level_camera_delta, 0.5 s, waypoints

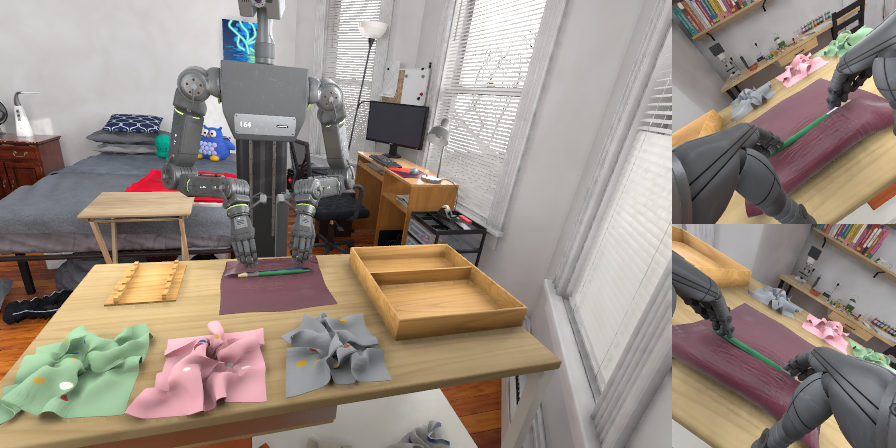R -201 461 870, 22 97 5, 25 -1 -97, 81, tips 13 -11 103, 17 89 104, 3 89 105, -10 90 102, -23 87 86. L -91 461 906, -22 97 -7, -25 1 97, 81, tips 12 11 103, 17 -89 104, 3 -89 106, -10 -90 102, -24 -87 86. Base. Camera 499, 3 37 93, 100 -8 0

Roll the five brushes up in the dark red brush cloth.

R498504514498500498500t500500501i500501500m500500500r500500500l500501499 L495504514497500501500t500500500i500500500m500500500r499499500l500499499 B500500500
